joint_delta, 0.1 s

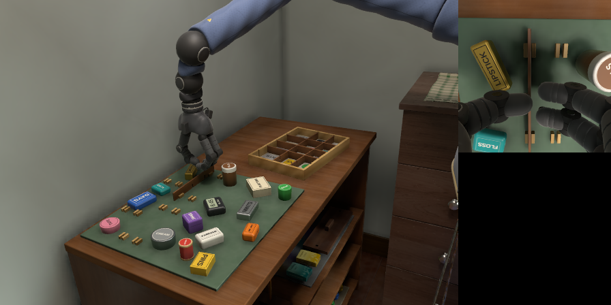R joints 110 20 -124 89 -64 19 -8, 844 -95 65, -1 -1 -100, -97 24 1, 4, tips 0 -14 158, 15 13 160, -15 13 160. Torso joints 586. Camera 321 902 597, 36 -84 -40, -93 -36 -7

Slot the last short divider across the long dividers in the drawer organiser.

R496492497489507499475499t500500500i500500500m500500500
